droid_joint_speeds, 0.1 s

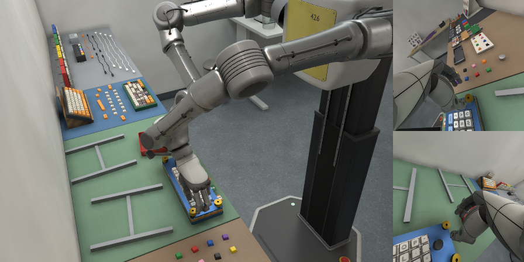R joints 78 40 -112 114 44 -86 152, 588 -162 95, 1 0 -100, 69 -72 0, 44, tips 14 20 134, 26 80 135, 7 80 135, -11 43 67. L joints 92 21 -126 67 -76 79 -19, 597 145 95, 0 0 -100, 24 -97 0, 44, tips 14 -21 134, 25 -81 135, 7 -82 135, -11 -45 66. Torso joints 850. Base. Camera 826 830 854, -29 -77 -57, -92 39 -7

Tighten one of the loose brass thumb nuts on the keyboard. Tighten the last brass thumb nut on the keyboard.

[0.18, 0.38, 0.02, 0.46, 0.06, -0.10, -0.03, 0.40, -0.005, -0.028, 0.000, -0.001, 0.029, 0.001, 0.000, 0.029, 0.001, 0.000, 0.000, 0.000, 0.28, 0.36, -0.01, 0.57, -0.03, -0.01, 0.13, 0.40, 0.000, 0.023, 0.000, -0.002, -0.030, 0.000, 0.000, -0.025, 0.000, 0.000, 0.003, 0.010, 0.000, 0.000, 0.000, 0.00]
